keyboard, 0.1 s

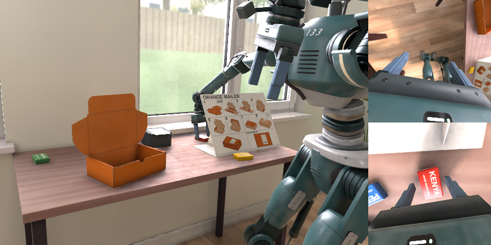R 117 385 1509, 13 98 -16, -74 -1 -67, 76. L 164 41 597, -16 98 15, -11 -17 98, 102. Base. Camera 410, 1 20 98, 100 -4 0

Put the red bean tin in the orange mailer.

R> f1
